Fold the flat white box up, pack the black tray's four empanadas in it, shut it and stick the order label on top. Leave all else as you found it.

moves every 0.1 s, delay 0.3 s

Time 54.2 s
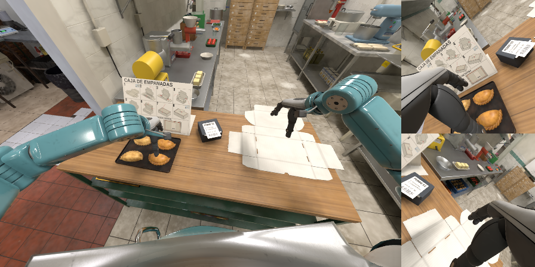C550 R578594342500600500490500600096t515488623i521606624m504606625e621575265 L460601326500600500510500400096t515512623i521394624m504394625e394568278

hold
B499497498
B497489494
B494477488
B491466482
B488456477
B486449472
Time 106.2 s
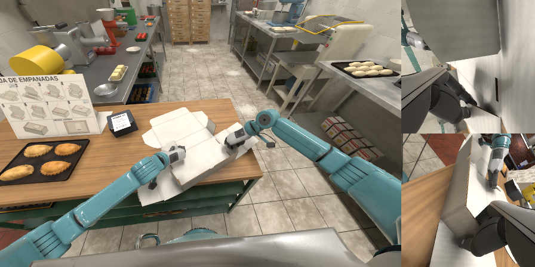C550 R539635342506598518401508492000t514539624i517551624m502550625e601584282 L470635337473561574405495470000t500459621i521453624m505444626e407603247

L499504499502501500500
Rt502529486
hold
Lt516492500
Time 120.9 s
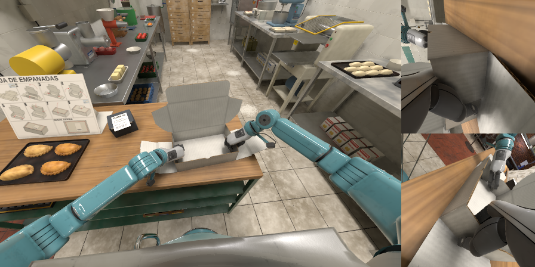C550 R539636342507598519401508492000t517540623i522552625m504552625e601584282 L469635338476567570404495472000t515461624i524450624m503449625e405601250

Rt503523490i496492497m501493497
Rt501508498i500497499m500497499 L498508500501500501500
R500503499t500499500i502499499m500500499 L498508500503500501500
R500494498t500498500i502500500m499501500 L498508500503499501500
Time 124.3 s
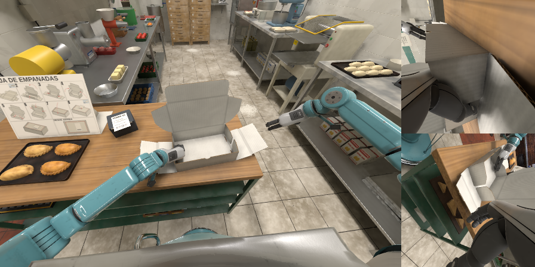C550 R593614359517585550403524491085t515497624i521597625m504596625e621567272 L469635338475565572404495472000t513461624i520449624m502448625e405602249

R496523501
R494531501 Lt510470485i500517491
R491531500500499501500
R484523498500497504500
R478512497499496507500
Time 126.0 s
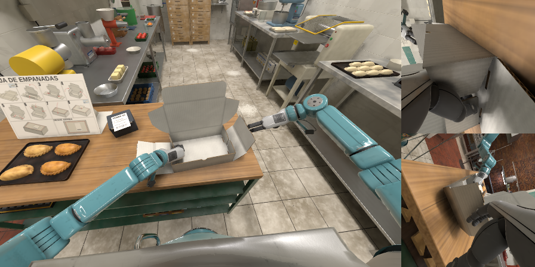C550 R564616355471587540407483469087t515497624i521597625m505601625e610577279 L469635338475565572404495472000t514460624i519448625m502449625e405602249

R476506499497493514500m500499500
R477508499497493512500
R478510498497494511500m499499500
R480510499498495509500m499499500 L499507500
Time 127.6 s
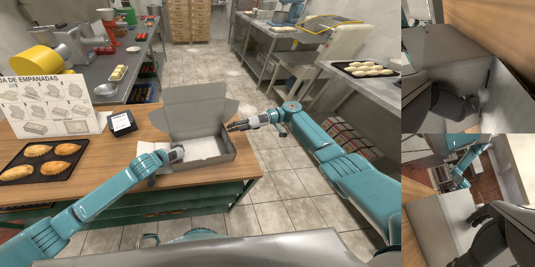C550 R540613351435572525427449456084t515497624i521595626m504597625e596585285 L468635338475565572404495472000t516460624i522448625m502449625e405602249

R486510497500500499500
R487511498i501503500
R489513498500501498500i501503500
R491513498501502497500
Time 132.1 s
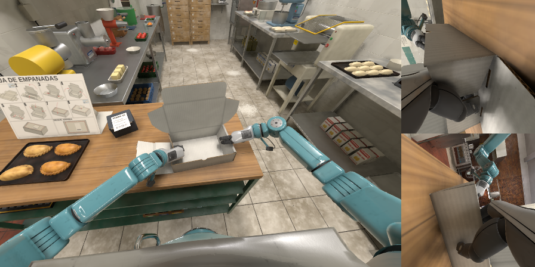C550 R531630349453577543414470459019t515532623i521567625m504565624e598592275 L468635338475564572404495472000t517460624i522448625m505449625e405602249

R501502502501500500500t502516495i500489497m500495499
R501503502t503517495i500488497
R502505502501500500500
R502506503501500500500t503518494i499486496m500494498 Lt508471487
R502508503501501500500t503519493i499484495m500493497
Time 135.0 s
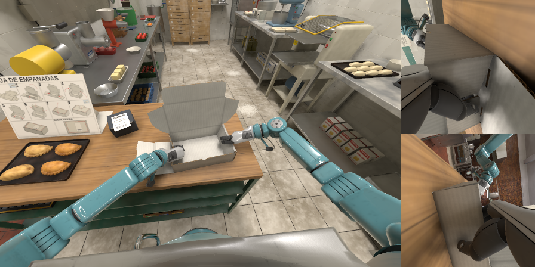C550 R531631350452575546414470459016t515535623i521567625m504565624e598593275 L468635338475564572404494472000t517460625i522448625m505449625e405602249

R497513501502504495500
R496516500502504494500t503523490m500491497
R496518500501504494500
R496520500501504494500
R496521500501504493500
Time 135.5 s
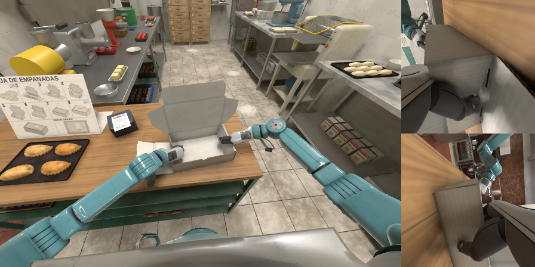C550 R531631350457575550411475461016t514534623i521566624m504564624e598593274 L468635338475564572404494471000t517460625i522448625m505449625e405602249

R496522500500503493500
R497523501500503494500
R497523501499502495500
hold
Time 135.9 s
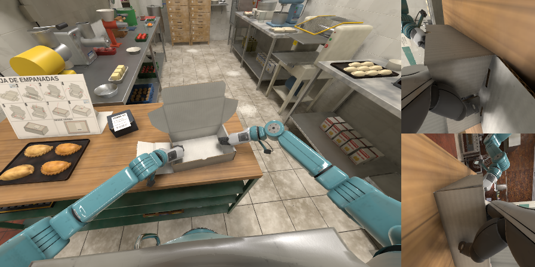C550 R530632350466576555407482466016t512534622i520566624m504564624e600593273 L468635339475564572404494471000t517460625i522448625m505449625e405602250

R499521501498499497500
hold
hold
R499516500498499498500
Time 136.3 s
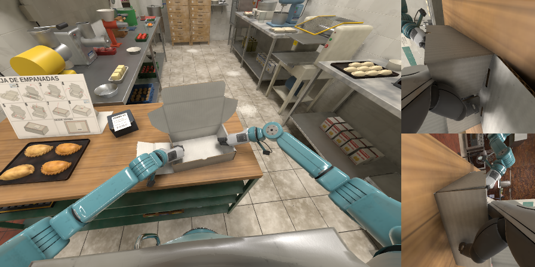C550 R530633351469576557406485468017t511533622i520566624m504564624e601593272 L468635338475564572404494471000t517460625i522448625m505450625e405602250

R499511500499499499500
R499507500
R499503500500500500500 Lt509471486
R499502500
R499503500
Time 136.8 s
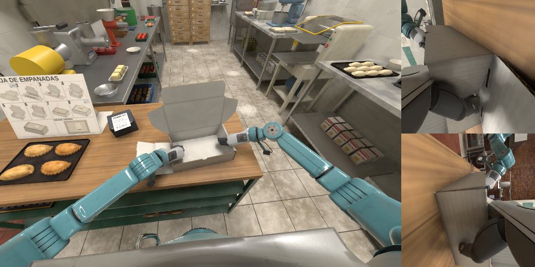C550 R530632350468575557407485468017t512533622i520566624m504564624e601593271 L468635338475564573404495471000t517460625i522448625m505450625e405602249

hold
hold
hold
R499506500499500499500
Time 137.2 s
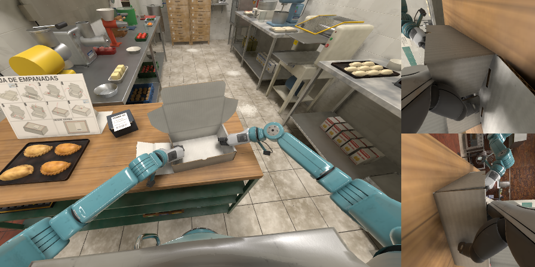C550 R530632350468575558406485468016t513533622i521565624m504563624e601593271 L468635338475564573404495472000t517460625i522448625m505450625e405602249

R499510500
R499513500498499498500
R500516500
R500519500497499498500
R500521500
R499521500
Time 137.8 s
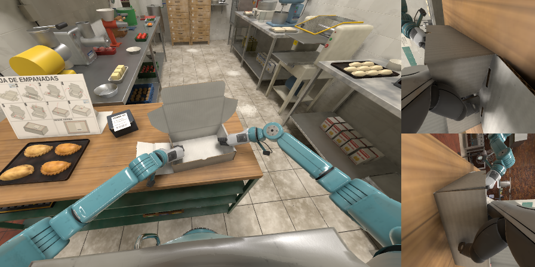C550 R530632350469576557406485468016t512533622i520565624m504563624e601593272 L468635338475564573404494471000t517460625i522448625m505450625e405602249

hold
hold
R499522500498501495500t506519494i500486496m501494498 Lt508477490i498517492m500508495
R499522500498502493500t505514496i500489497m501496499 L501501502t507482493i498514494m500507496
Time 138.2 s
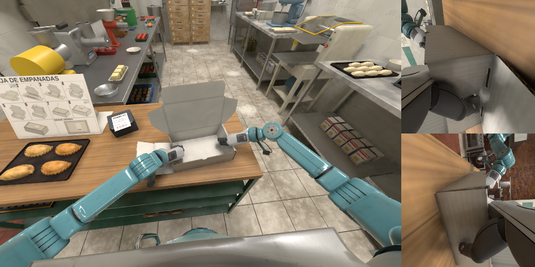C550 R530633351468576557406485468016t511533622i520566624m504563624e600593272 L468635338475564573404494471000t517460625i522448625m505450625e405602250

R499523500498503493500t505510498i501491499m501497500 Lt505485494i499511495m500505497
R499519500499503494500t505509499i501492499m500497500 L501501502t504488495i501509496m500504497
Rt505508499i501493499m500497500 Lt503489496i499508496m500504498
Rt505508499 Lt502490497i499507497m500503498
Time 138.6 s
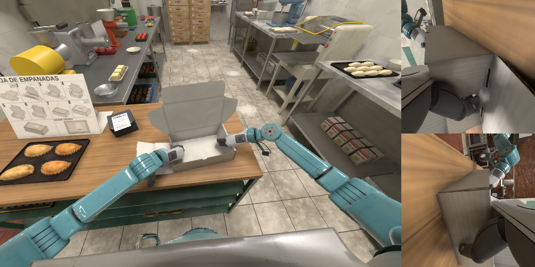C550 R530635350474577558405489471020t511531623i520567625m504565624e601593272 L468635338475564572404495472000t518461625i521448625m504450625e405602249

Rt505507499i500494499m500498500 Lt502491497i499506498m500502499
R502513500499500498500 Li500505498
Rt504507499 Lt502492498i500506498
Rt504506499i500494499
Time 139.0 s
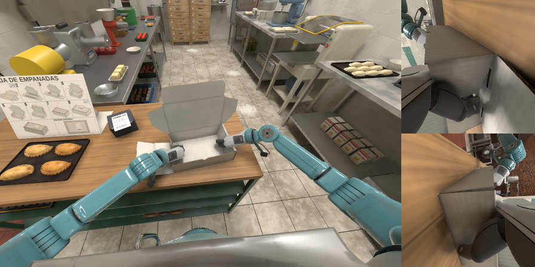C550 R529635350477578558404492473023t512529624i521568625m504565625e600593272 L469635338475564572404495472000t517462625i520448625m504449625e405602249

R502511500t504509498i500493498m501497499 Lt501493498i500505498m500502499
R502509500t504519494i500487496m501494498
R501506500500500500500t505529489i500480493m501490496
R500504500t506529488i500479493
R499502500t505529488m500490496
R499501500
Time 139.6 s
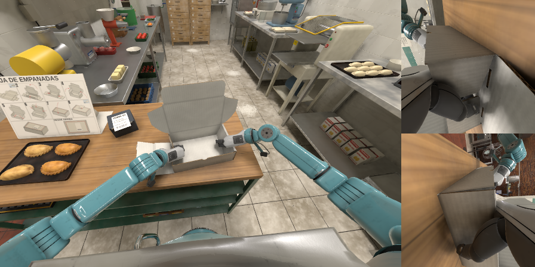C550 R529636350477578558404492473022t513529624i520567625m504565625e600593272 L469635338475564572404495472000t517462625i521447625m504449625e405602249

hold
hold
R499502499
hold
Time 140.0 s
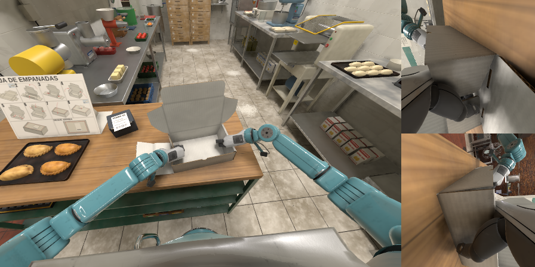C550 R529635350477579558404492473018t513530624i521564625m504563624e600593272 L469635338475564572404495472000t517462625i521447625m504449625e405602249

hold
R500504499500498502500
R502505499500496503500
R503507499499496504500
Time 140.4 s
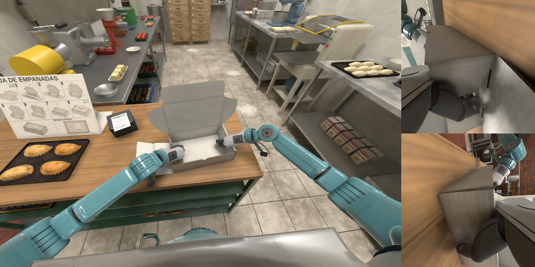C550 R529635350477579558404492473018t513530624i521564625m504563624e600593272 L469635338475564572404495472000t517462625i521447625m504449625e405602249

R503509500499496504500
R504509499500496503500t504530488i499485494m501494498
hold
R503509499t505530489i500484494m500493497
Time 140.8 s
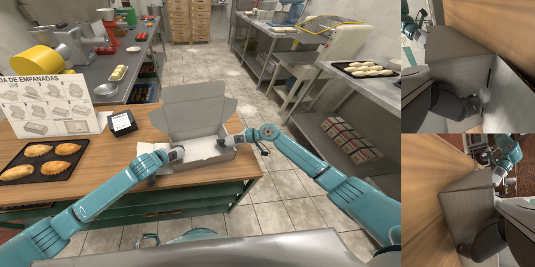C550 R530636350473579556405488471018t513529624i521563624m504562624e600593272 L469635338475564572404495472000t517462625i521447625m504449625e406602249

hold
Rt505527490i500485495m500494497
R503510499501498501500t504521493i499489496m500496498
R502511499501499499500t504516495i499492497m501498499
R502512499501500498500t503513496i500494498
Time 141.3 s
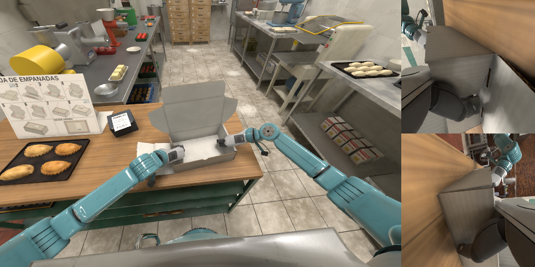C550 R530636350473579556405488471018t513529624i521563625m504562624e600593273 L469635338475564572404495472000t517462625i521447625m504449625e406602249

R502512499502500498500t503511498i500495499m500498500e502500498 Lt500493498m500501499
R501512499502500498500t503509498i500495499m500498500
Rt503508499i500495499m500499500
Rt503507498i500495499
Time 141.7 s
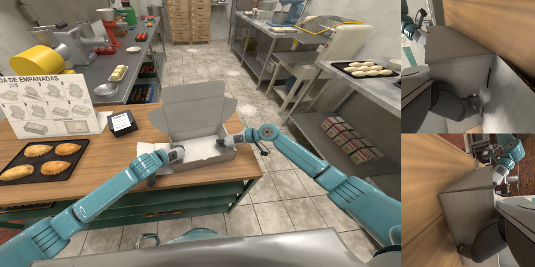C550 R530636350477579557404492473019t513530623i521565625m504563624e601592273 L469635338475564572404495472000t517462625i521447625m504449625e405602249

Rt503506498i500496499
hold
Rt503506499
R501510499t503509498i500495499m500498499
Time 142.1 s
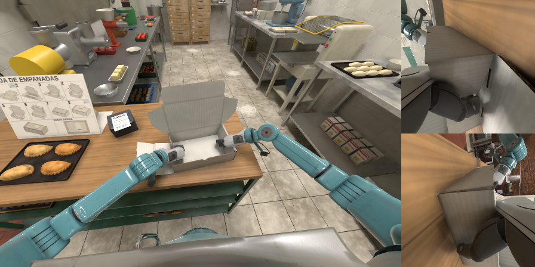C550 R530636350478579557404493473020t513529624i520566625m504564625e601592273 L469635338475564572404495472000t516462625i521447625m504449625e405602249

R500506499501500500500t504518495i500489497m500495498
R499502500500500500500t505528490i500482494m500491497
R499501500t505529489i500482494
Rt505529488i500481493m500491496
Rt505529488m501492497
hold
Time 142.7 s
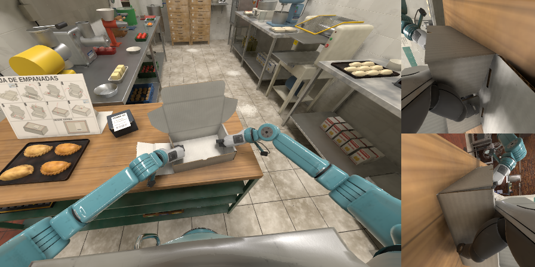C550 R529635350478580556404493473018t513530624i521564625m504563624e601592273 L469635338475564572404495472000t516462625i521447625m504449625e405602249

Rt504529488i498484494
hold
hold
R500504499500498502500
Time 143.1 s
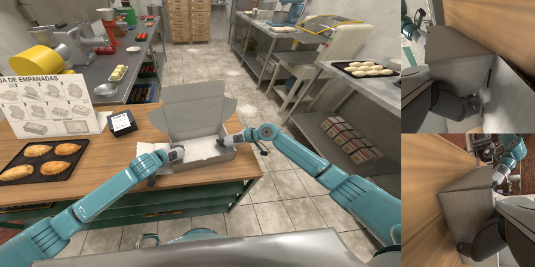C550 R530635350478579557404493474015t514531624i522562624m505561624e601592273 L469635338475564572404495472000t516462625i521447625m504449625e405602249

R501506499500496504500
R502507499500495505500
R502509499500495505500
hold
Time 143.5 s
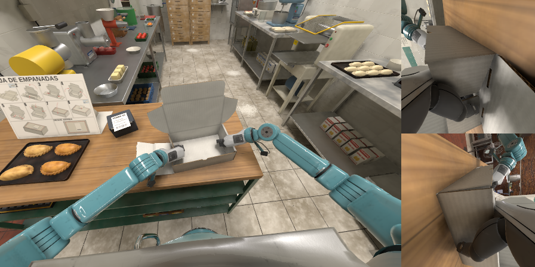C550 R530635350477579556404491473015t514531624i520561624m505561624e601592273 L469635338475564572404495472000t516462625i521447625m504449625e405602249

hold
hold
R502510498502498502500t504523492i500490496m500496498
R502511498502499500500t503518494i500493497m500498499
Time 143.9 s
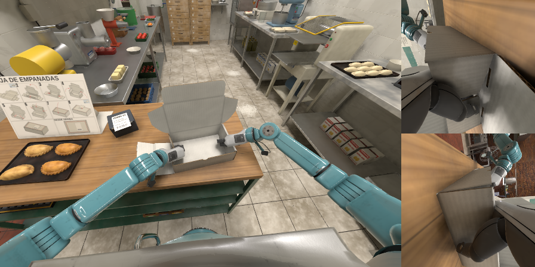C550 R530635350474579555405489471014t514530624i520560624m505560624e601592273 L469635338475564572404495472000t516462625i521447625m504449625e406602249

R501512498502499498500t503515496i500495499m499499500
R501512498502500498500t503512497i500496499m499499500
Rt503510498i500496499m500499500
Rt502508498i500496499m500499500
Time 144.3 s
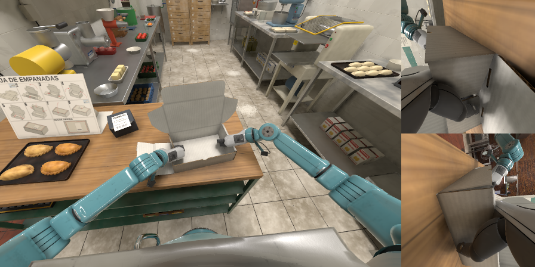C550 R530636350477579556404491473015t513531624i520562624m505561624e601592273 L469635338475564572404495472000t516462625i521447625m504449625e406602249

Rt502507498i500497499
R501512498502499500500
Rt502506498i501498499m500500499
hold
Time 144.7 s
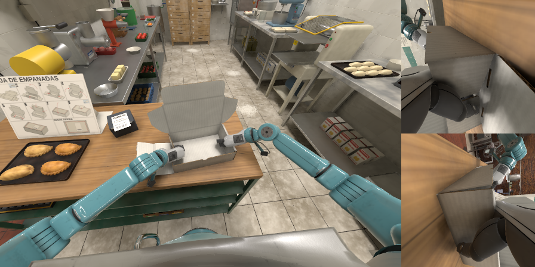C550 R530636350478580557404492474016t513531624i520563625m504562625e601592273 L469635338475564572404495472000t516462625i521447625m504449625e405602249

R501511499t503509498i500496499m500499499 Lt499493498m500501500
R501507500498498499500t504518494i500490497m500495498
R501502500495497499500t505528489i499483494m501492497
R501500501493497500500t505528489m501492497
R501499501493497501500t505528489i499483494
R500499501492497501500m500493497
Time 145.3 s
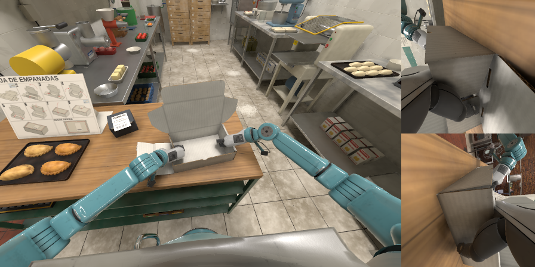C550 R530636350479582554404493472016t513531623i521563624m504562624e600591275 L469635338475564572404495472000t516462625i521447625m504449625e405602249

R500498501492497502500i500485494m500493498
R500498501493497503500t504525489
R501498502493497504500t504525489i499486494m500494498
R501499501494497505500m500494498
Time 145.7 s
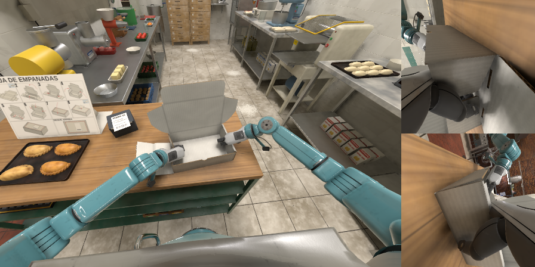C550 R531636350477587543405490470006t514536623i521557623m505558623e598589279 L469635338475564572404495472000t516462625i521447625m504449626e405602249

R500499501495497505500t503521492i499488496
R500499501495497505500t504522491i500486495
R500499502495497505500t504523490i500485494m500492497
Rt503521491i499487494m500493497
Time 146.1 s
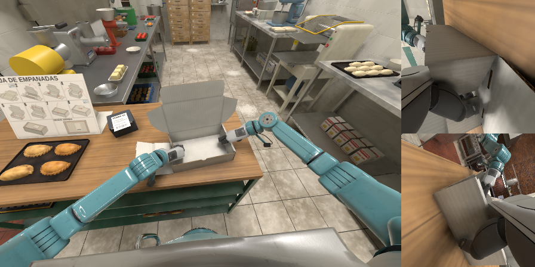C550 R531635350470589534407481468004t514538622i520557623m504557623e595589281 L469635338475564572404495472000t516462625i521447625m504449625e405602249

R501499500498499502500t504524490
Rt504525489i499486494m501493497
hold
hold
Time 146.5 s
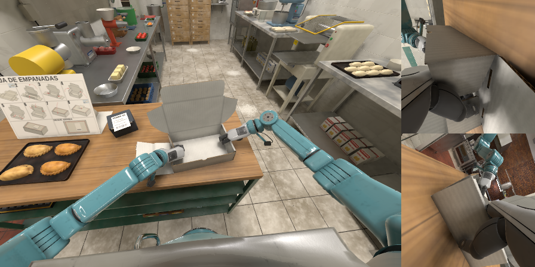C550 R531635351466589529409476466004t514537623i521556624m504557624e593589283 L469635338475564572404495472000t516462625i521447625m504449625e405602249

hold
R500500498504500501500t503522491i498488495m500494497
R500501498508500501500t502516494i498492497m500496498
R499502497510500501500t502518493i498491496m500495497
R499502498511501501500t503521492i499489495m500494497
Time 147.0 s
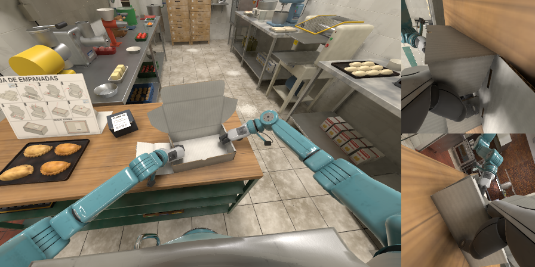C550 R531635351466589530409476467004t514537623i522556624m505557624e594589282 L469635338475564572404495472000t516462625i521447625m504449625e405602249

R499504498510501500500t503524490i500487494m500493496
R499506498510502499500t503525489i500486494m500492496
R499509498511502499500t502524489
R499511497511502499500t501524489
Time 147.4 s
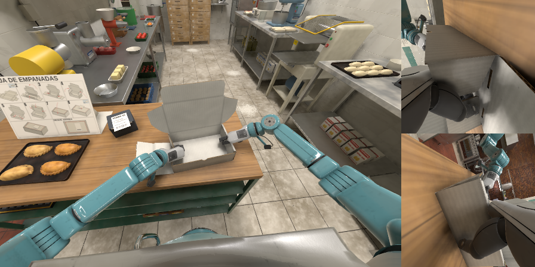C550 R531635350467584543408481466004t515537623i520557624m504557624e597591277 L469635338475564572404495472000t515462625i521447625m504449625e405602249

R499511497509500499500t502525488m500493497
hold
Rt502527488i498484493m500491496
hold
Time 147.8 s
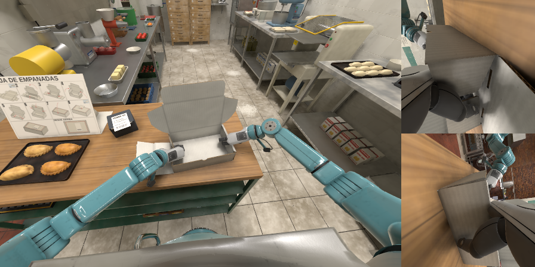C550 R531635351470581551406485468004t516538623i522556624m504557624e599592275 L469635338475564572404495472000t515462625i521447625m504449625e405602249

R499512497507500500500t502524490i498486494m501492497
R499512497507501499500t501518493i498490496m501494498
R498513497508502497500t500514495i498492497m501495498
R498514497508502496500t500511496i499494498m500496498
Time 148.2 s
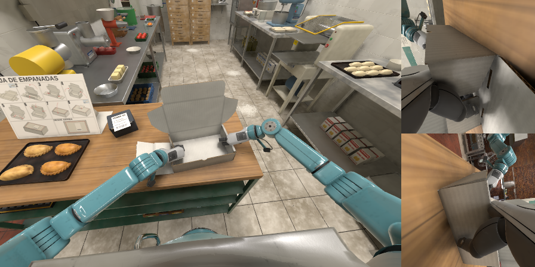C550 R531635351470581550407486467004t517538623i522556624m503557624e599592275 L469635338475564572404495472000t515462625i521447625m504449626e405602249

R498514497508502496500t500509497i499495498m500497498
Rt500508498i500496499m500497499e503504492 Lt501493498
R499514498506501499500t499507498m500498499
Rt500508498i500498500
